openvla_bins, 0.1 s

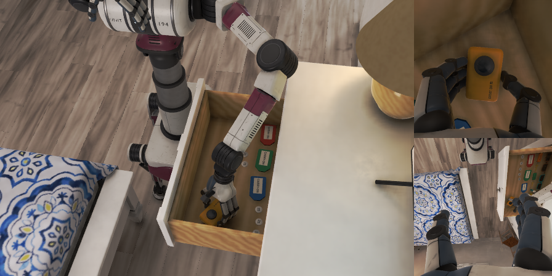R -236 -318 1175, 9 56 82, 97 13 -19, 126, tips 0 -75 145, 23 74 147, 0 74 147, -23 74 147. L 30 240 1441, -13 79 60, -73 -49 49, 58, tips 0 39 145, 23 -36 147, 0 -36 147, -23 -36 146. Camera 1355, -8 -56 -82

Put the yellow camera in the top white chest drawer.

128 128 128 128 128 128 255 128 128 128 128 128 128 128 128 128 128 128 128 128 129 129 128 128 128 87 128 128 128 128 128 128 128 128 128 128 128 128
